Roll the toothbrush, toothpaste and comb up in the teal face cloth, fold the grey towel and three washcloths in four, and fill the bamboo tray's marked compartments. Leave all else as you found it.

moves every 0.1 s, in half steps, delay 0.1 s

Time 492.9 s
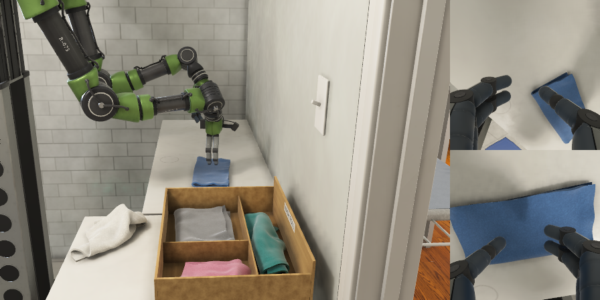C519 R492636624501600501493501400050t500466646i512533647m488533647e411574572 L480614678503600498579496439036t500527645i512474647m488474647e381581670

R488538508500488500500 L453498522500510500500
R492526503 L468500514
L483498506
hold
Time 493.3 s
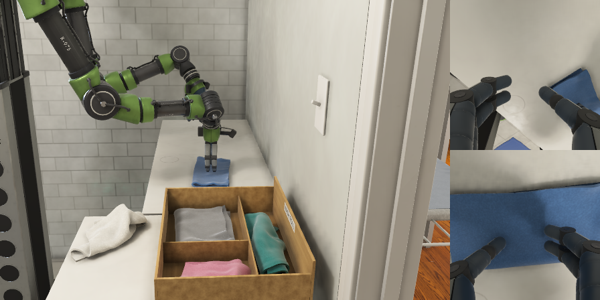C519 R490641625500600500500500400050t500466646i512533647m488533647e411573572 L473614681503600498576496435036t500527645i512474647m488474647e377581669

hold
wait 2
R499500499
R499502499
R499504499
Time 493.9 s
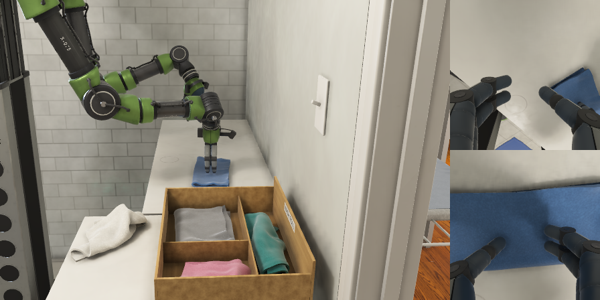C519 R490642625500600500500500400050t500466646i512533647m488533647e411573572 L472614681503600498576496435036t500527645i512474647m488474647e377581669

R499504499
R499504499
R499504499
R499504499
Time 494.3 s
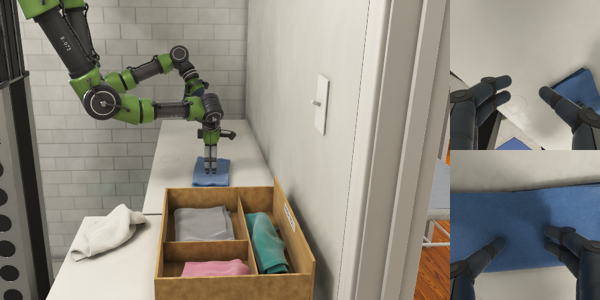C519 R490643625500600500500500400050t500466646i512533647m488533647e412573572 L472614681503600498576496435036t500527645i512474647m488474647e377581669

R497504500
R497504500
R499504499
R499504499
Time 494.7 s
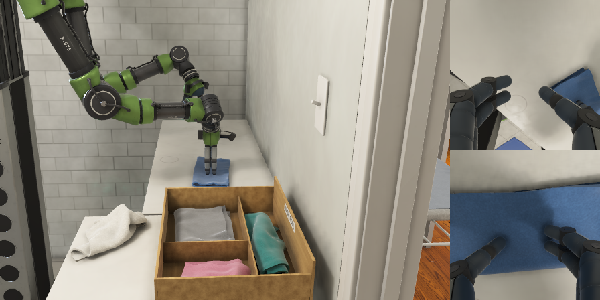C519 R490644625500600500500500400050t500466646i512533646m488533647e412573572 L472614681503600498576496435036t500527645i512474647m488474647e377581669

R499506499
R499506499
R499506499
R499498499
